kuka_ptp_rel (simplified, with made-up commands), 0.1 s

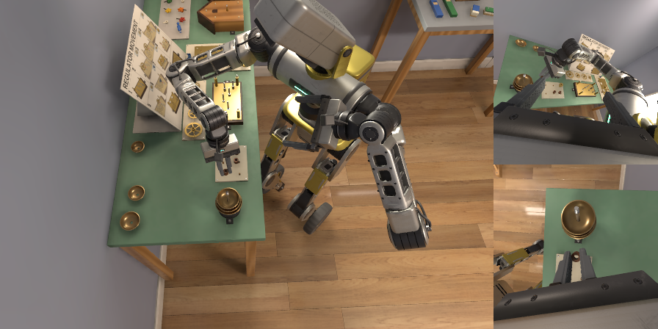R joints 63 39 -62 122 -107 89 13, 387 -69 137, 15 31 -94, 89 -45 0, 16. L joints 72 50 -16 144 -69 76 46, 249 68 406, 23 -85 -48, -84 -42 34, 110. Torso joints 411. Base. Camera 689 332 1118, -33 -33 -88, -70 72 -1

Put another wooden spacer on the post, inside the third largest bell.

R: PTP_REL {A1 1.35, A2 -2.32, A3 -0.03, A4 -1.68, A5 -0.77, A6 1.05, A7 3.05}
R: GRIP(8.2)
